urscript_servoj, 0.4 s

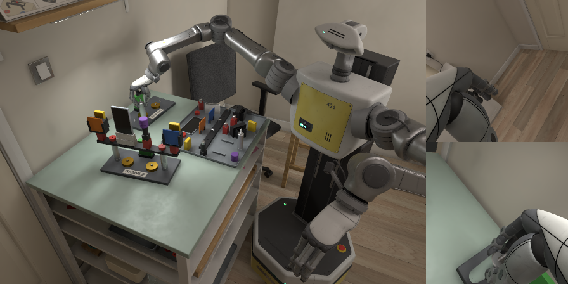R joints 98 108 -111 87 -97 49 -136, 533 -676 136, 1 1 -100, 76 -65 0, 16, tips 16 34 134, 26 66 135, 6 66 135, -11 47 60. L joints 66 86 -48 126 72 -76 60, 604 338 233, 0 0 -100, -100 0 0, 104, tips 9 10 133, 25 -112 135, 6 -113 135, -11 -113 131. Torso joints 625. Base. Camera 1037 517 872, -49 -63 -61, -79 61 0
servoj([1.7164, 1.8934, -1.9451, 1.5115, -1.6877, 0.8493, -2.3757]) # right
rq_move(215) # right
set_thumb([0.016, 0.034, 0.134]) # right
set_index([0.026, 0.066, 0.135]) # right
set_middle([0.006, 0.066, 0.135]) # right
set_ring([-0.011, 0.047, 0.060]) # right
servoj([1.1446, 1.4990, -0.8423, 2.2058, 1.2620, -1.3282, 1.0431]) # left
rq_move(0) # left
set_thumb([0.009, 0.010, 0.133]) # left
set_index([0.025, -0.112, 0.135]) # left
set_middle([0.006, -0.113, 0.135]) # left
set_ring([-0.011, -0.113, 0.131]) # left
set_torso([0.625])
set_base([0.000, 0.000, 0.0000])

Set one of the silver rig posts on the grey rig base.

servoj([1.6596, 1.8110, -2.1090, 1.2324, -1.2412, 0.5985, -2.9097]) # right
rq_move(251) # right
set_thumb([0.017, 0.064, 0.122]) # right
set_index([0.023, 0.050, 0.129]) # right
set_middle([0.006, 0.052, 0.128]) # right
servoj([1.1459, 1.5006, -0.8413, 2.2057, 1.2650, -1.3292, 1.0419]) # left
set_base([0.000, 0.000, 0.0004])
